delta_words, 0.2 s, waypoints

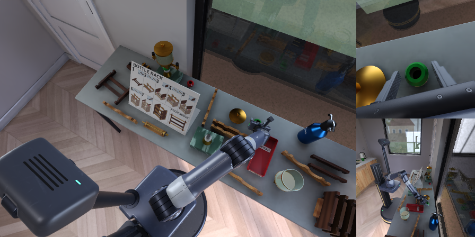R 439 1110 423, 27 72 64, 92 1 -40, 64. Base. Camera 1934, -4 92 38, 100 4 0

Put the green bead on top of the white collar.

R down 1 close 28 B500501500
